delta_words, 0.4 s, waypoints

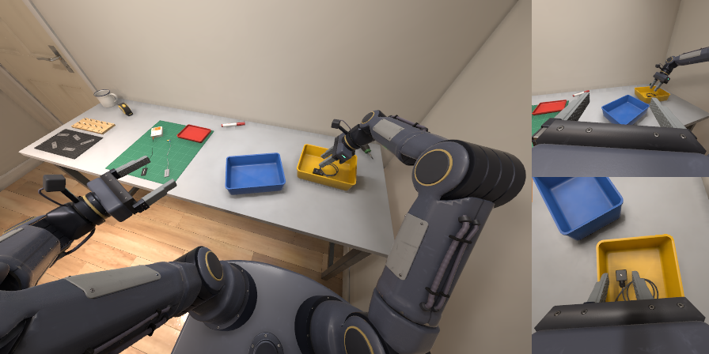R 234 521 499, -47 87 17, 34 0 94, 41. L -273 341 285, 63 7 78, 78 2 -63, 110. Camera 624, 0 78 62, 100 0 0

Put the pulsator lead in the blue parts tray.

R left 12 down 77 away 3 tipaway 0 open 1 L right 0
